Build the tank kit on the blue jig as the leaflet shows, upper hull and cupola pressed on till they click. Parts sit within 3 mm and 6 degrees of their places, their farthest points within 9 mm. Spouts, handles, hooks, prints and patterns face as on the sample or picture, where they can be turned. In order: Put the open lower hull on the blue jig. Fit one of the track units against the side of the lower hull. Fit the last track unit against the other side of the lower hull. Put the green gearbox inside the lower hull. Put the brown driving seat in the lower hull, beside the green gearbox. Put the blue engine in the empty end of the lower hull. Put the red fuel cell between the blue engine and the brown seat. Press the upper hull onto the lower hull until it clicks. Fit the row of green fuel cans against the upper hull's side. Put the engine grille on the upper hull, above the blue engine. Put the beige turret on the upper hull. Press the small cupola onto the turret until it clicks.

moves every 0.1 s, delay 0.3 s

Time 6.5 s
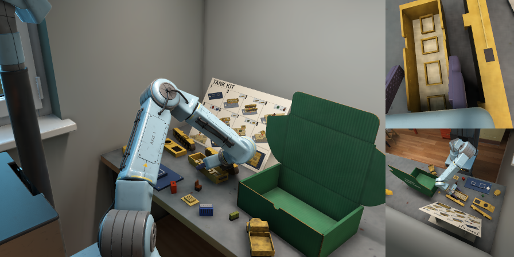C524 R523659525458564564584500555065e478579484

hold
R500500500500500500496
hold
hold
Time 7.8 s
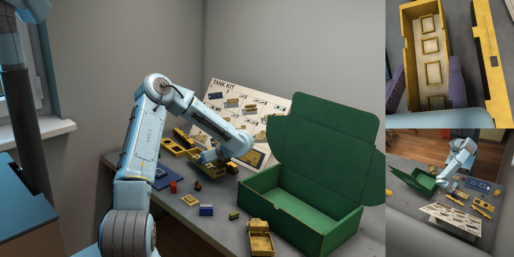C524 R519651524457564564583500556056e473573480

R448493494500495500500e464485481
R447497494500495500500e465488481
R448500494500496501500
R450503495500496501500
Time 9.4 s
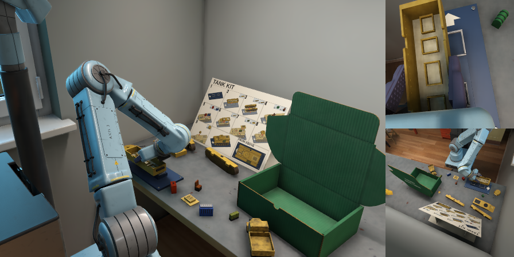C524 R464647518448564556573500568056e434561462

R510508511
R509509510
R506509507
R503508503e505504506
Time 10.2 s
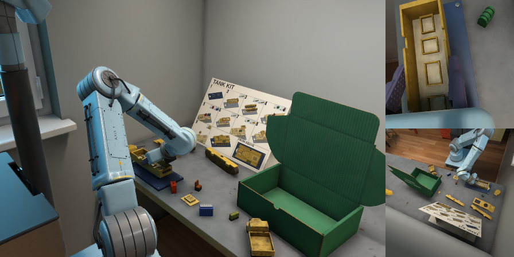C524 R469653524448564556573500568056e438567470

hold
R500502500
R500501500500500499510
R500501500500500499503
hold
R500498500
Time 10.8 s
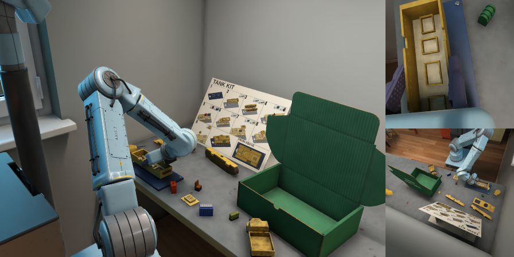C524 R469654524447564556573500568056e439567471

R501495501
R501490501
R500487500
R501489500
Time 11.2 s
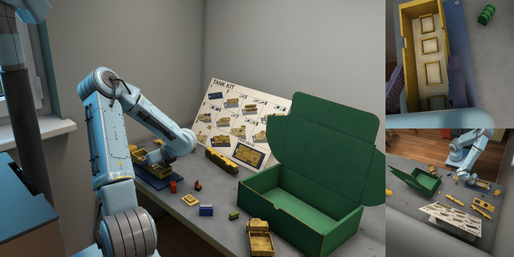C524 R469654524448564556573499568059e438567470

R504492502
R510491504499501501500
R518489505499502501489
R529490509500503500500
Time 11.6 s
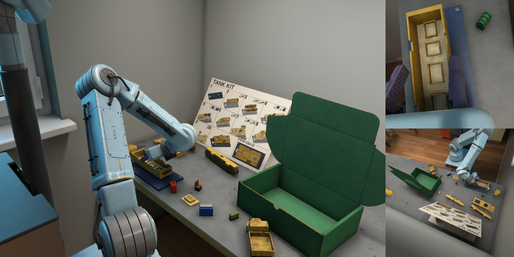C524 R469649524448564556573499568059e438565468

R538491512500503500500
R543494514500503500500
R547496515500504500500e533508515
R547499515500504500500
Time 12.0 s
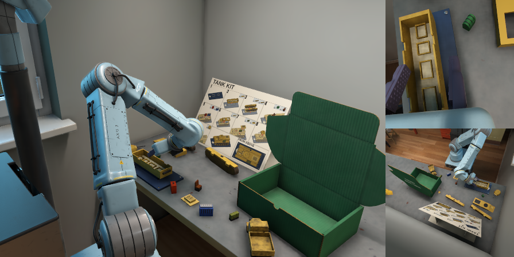C524 R477645526449564557575500566051e443564469

R549500515501504500500
R548502515501504500500
R547505515500504500500
R543507513500504500500
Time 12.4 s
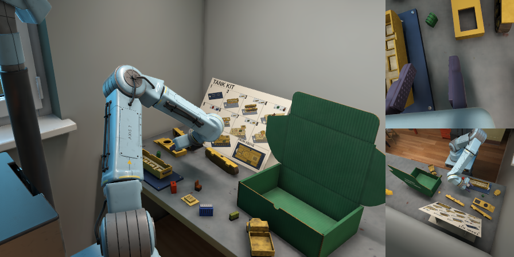C524 R497643532452565559578501562048e456568475

R538508512500503500500
R531509510500503499500
R523510507
R513508504
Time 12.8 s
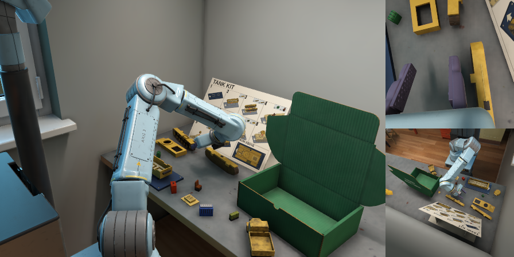C524 R519646539456564562582501557048e473578484

R507506502
hold
R500500500
hold
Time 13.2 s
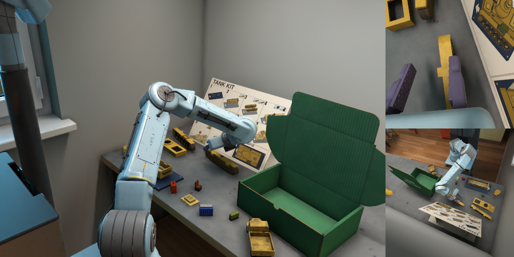C524 R527649542457565563583500556048e478583486

hold
R500504500500501500487
R500509500
R500514500e504504502
R500515499e504505502
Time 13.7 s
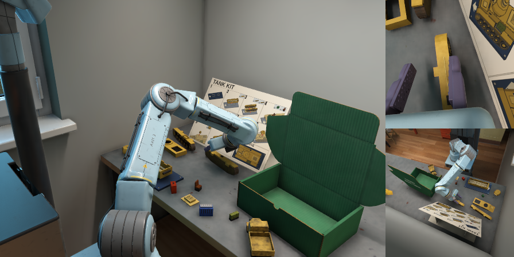C524 R528650542457565563583500556048e478583486

R499511499
R498506500
R499502500
hold
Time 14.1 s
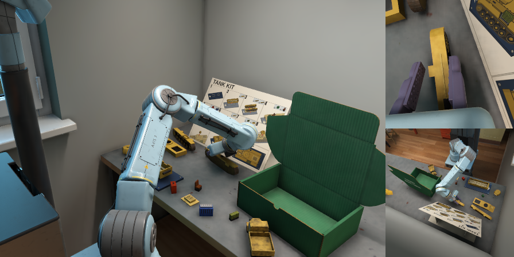C524 R528655542458565564583500555035e479585487

R500500500500500500488
hold
hold
hold
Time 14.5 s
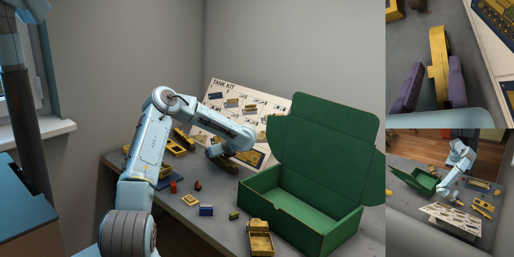C524 R527656542458565564583500555035e479586488

R500500500500500500495
hold
hold
R500498499
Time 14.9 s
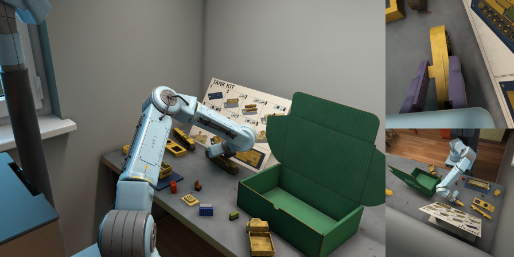C524 R527656542458565564583500555026e479586488

R499495499
R496488499
R490482499500499500500
R480477498500498500500
R470476497500497500500
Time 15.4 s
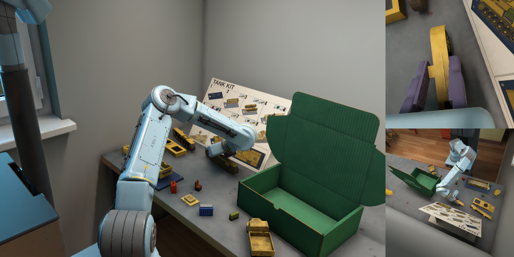C524 R527655542458564564583500555026e478585487

R459480497500497500500
R453485497500496500500
R449490496500496500500
R447494495500496501500e465484485
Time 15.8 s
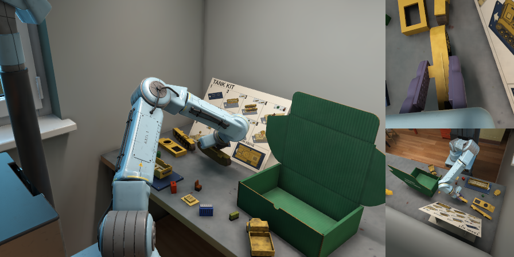C524 R517645541456564563582500558026e471578484

R447498495500496501500e466486485
R448501496500496500500e466491486
R450504496500495500500
R454506496500496500500
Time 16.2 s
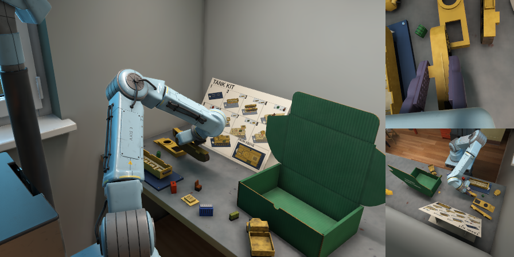C524 R494641539452564560578500562026e455571478

R463509496499497500500
R472511498499498500500
R484509499500498500500
R492506499
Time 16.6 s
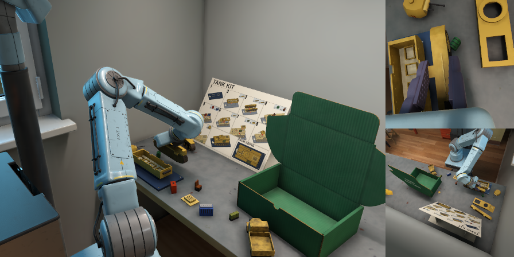C524 R473643537449564557574500567026e441568472

hold
R499501500
hold
hold
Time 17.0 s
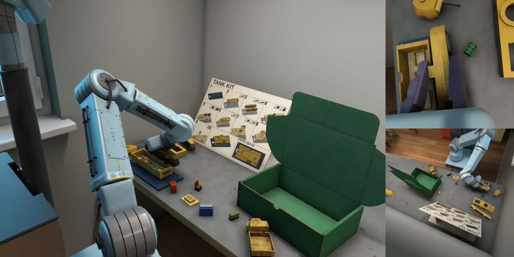C524 R467647537447564556573500568026e436570471

R498502498
R496504496501501500500
R495506495502501500500
R495508495502500501500
R497510497
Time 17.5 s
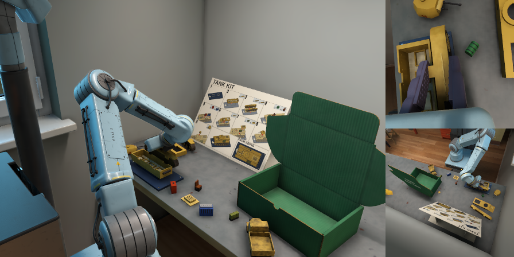C524 R466648536448564557573500568026e434570471

R499511499
R500510500
R499509500
R499506500
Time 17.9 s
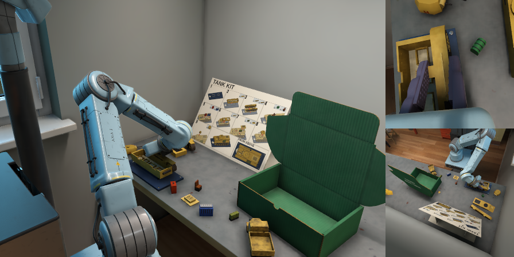C524 R465651535447562558573499568026e434571472

R499505500
hold
hold
R499502500
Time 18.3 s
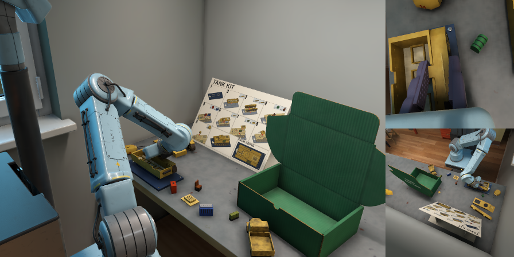C524 R465654535447563557573499568026e434573474

R499501500500500499510
R499501500500500499503
hold
R500499500
R500496500
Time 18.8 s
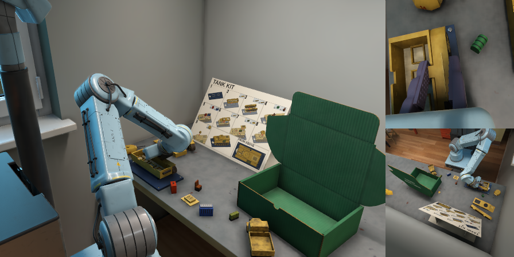C524 R465654535447562558573499568031e434573474

R500489501
R500484501e503488491
R501487501
R502491503499501501500
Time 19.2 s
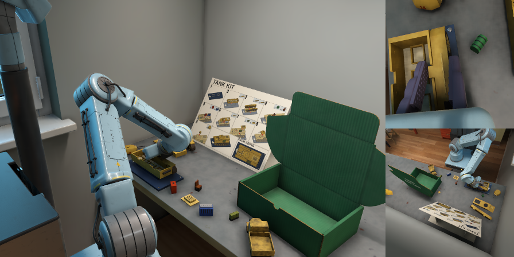C524 R465654535448562558573498568029e434573473

R505491510
R509488517499502500519
R514488527499504500500
R518489536500505500500
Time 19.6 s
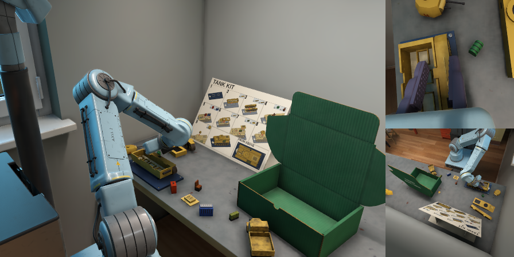C524 R465648536448562558574500567029e435569471

R522493543500506500500
R523495544500506500500
R522498545500506500500
R523500545500506499500e518526522
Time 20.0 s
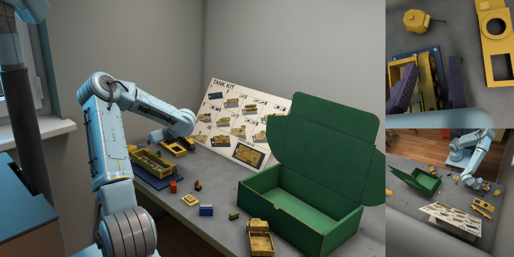C524 R471643547450563560577500564048e437573475

R524503545500506499500
R524504544500506500500
R521506542500506500500
R520508539500506500500
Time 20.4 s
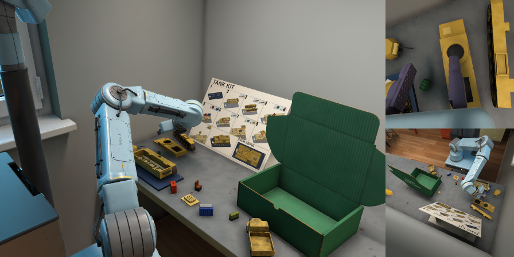C524 R481642566456564563582500557048e443584484

R516510531501504500500
R512511523501503499500
R507508514
R504505506
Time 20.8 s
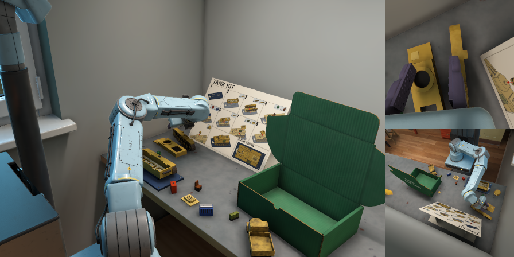C524 R490645584461564566587501550048e453597493

R502502502
R500501501
R500501500500501500500
hold
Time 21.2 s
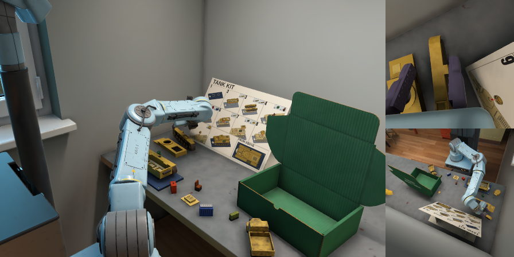C524 R494648591464564567588500547048e458604496

hold
R498504499500500500487
R496509498
R495515498
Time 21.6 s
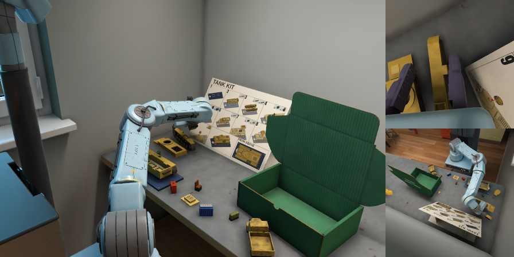C524 R494649591464564568588500547048e458604496

R496517498
R498513499
R499507499
hold
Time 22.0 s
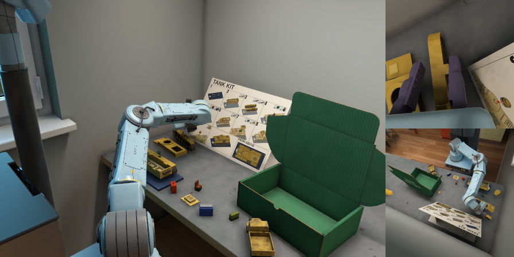C524 R493652590464564568588500547035e456605496

R499501500
R500500500500501500488
R500500500
hold
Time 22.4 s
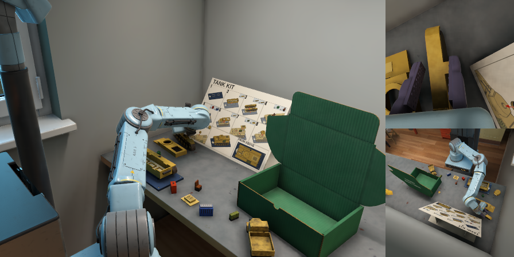C524 R492656590464564568588500547035e455607496

hold
hold
hold
hold
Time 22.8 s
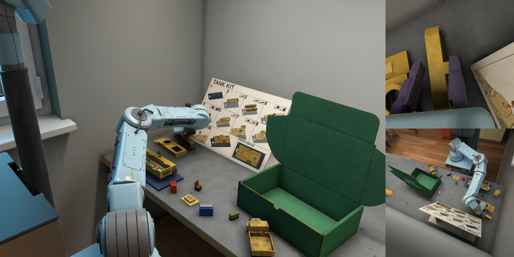C524 R492656590465564568589500546035e455607496

R500500500500500500495
hold
hold
R500498500
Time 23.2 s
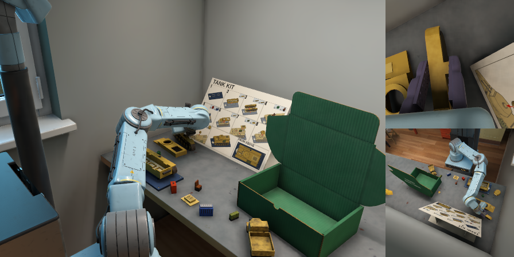C524 R492656590465564568589500546026e455607496

R499495499
R497487496500499500500
R495479492
R491470484500498500500
R486466476500497500500
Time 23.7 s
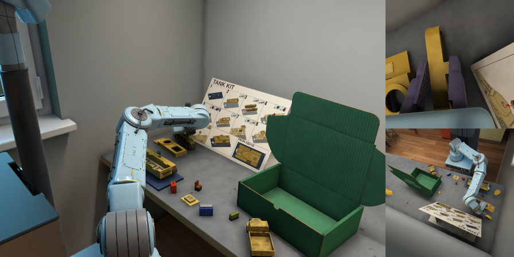C524 R492654589465564568589500546026e454605496

R481467468500496500500
R478469462499496500500e477459475
R476473459499496500500e478459472
R474476457499495500500
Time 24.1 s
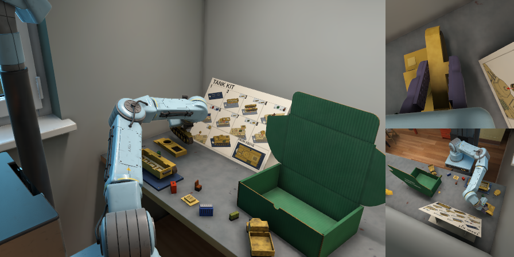C524 R488643583463564567587500549026e449596492

R473481456499494500500
R474484455500495500500
R473488454500495500500
R472492453499494500500
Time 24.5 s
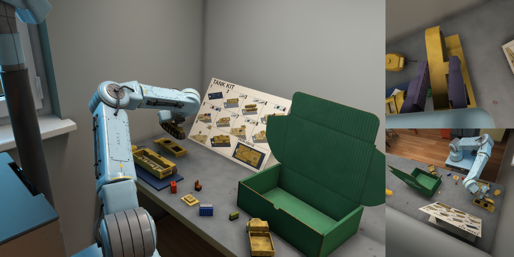C524 R478631566459564565584500554026e439579480

R473498453499494500500e488472464
R473505454499495500500e490475465
R474514456499495500500
R476522460499495500500
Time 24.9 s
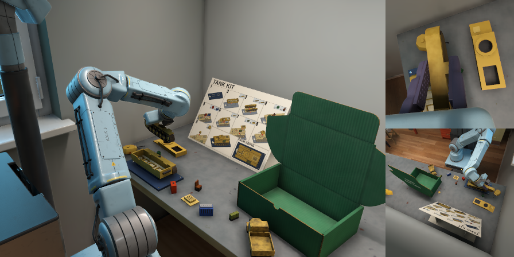C524 R466626546454564561580500560026e431565465

R481530468500496500500
R486534477500497500500
R493531487
R496525493
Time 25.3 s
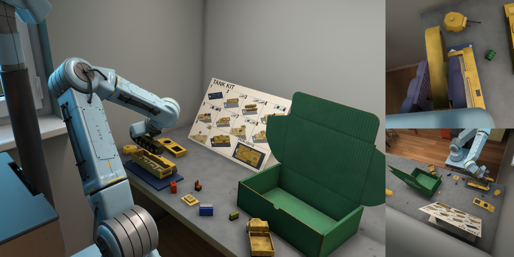C524 R455631528449564558575500566026e426557452

R498516497
R499509499
R500504499
hold
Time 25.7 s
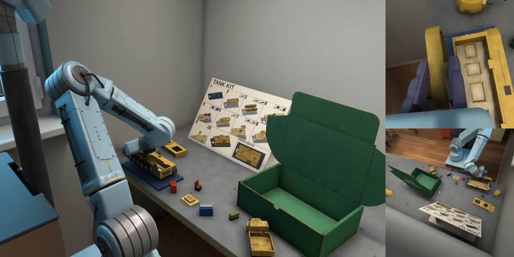C524 R451644521447564556573500568026e424561456

hold
hold
R503501502
R505504505500500501500
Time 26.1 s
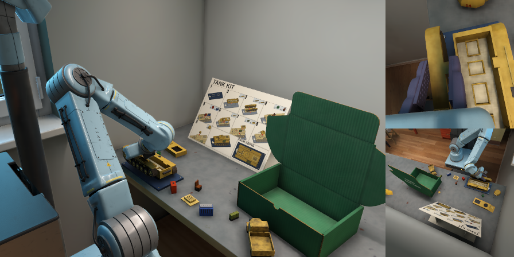C524 R450646520448564556573500568026e423562457

R506507506500500502500
R506509505
R504510503
R501510501
R499509500
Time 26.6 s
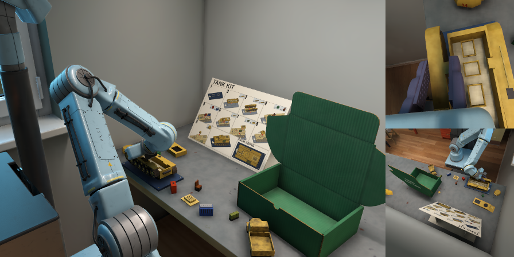C524 R452648522447563556573501568026e425564460

R500508500
R500507501501500501500
R500505501
hold
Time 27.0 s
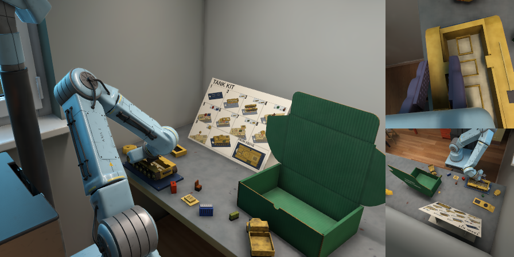C524 R453652523447564556573501568026e425567463

hold
hold
R500501500500500500510
R500501500500500500503
R500500500
